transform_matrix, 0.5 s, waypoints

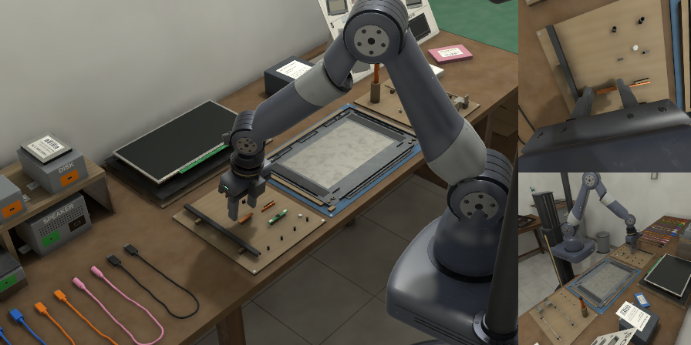R 518 152 842, 21 -2 -98, -13 -99 0, 46. Camera -263 1010 1816, 51 -61 -60, -80 -60 -7
matrix: 0.969 -0.133 0.210 0.518 -0.130 -0.991 -0.024 0.152 0.211 -0.004 -0.978 0.842; gripper: 0.046

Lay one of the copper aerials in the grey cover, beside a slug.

matrix: 0.969 -0.133 0.209 0.518 -0.130 -0.991 -0.025 0.151 0.211 -0.003 -0.978 0.831
